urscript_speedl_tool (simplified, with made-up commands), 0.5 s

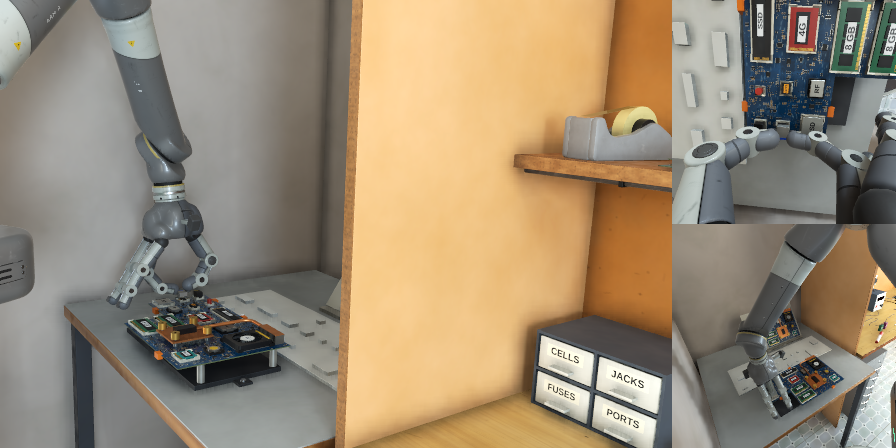R -283 373 1260, 11 99 -5, -81 7 -58, 8, tips 0 -18 158, 30 118 162, 0 13 160, -30 117 163. Base. Camera 437, 1 18 98, 100 -4 0

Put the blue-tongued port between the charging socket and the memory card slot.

speedl(in_tool([0.001, -0.001, 0.011, 0.00, 0.00, 0.00]), a=5)
rq_move(247)
set_thumb([0.000, 0.000, 0.000])
set_index([0.000, 0.000, 0.000])
set_middle([0.000, 0.000, 0.000])
set_ring([0.000, -0.002, 0.002])
set_base([0.000, 0.000, 0.000])
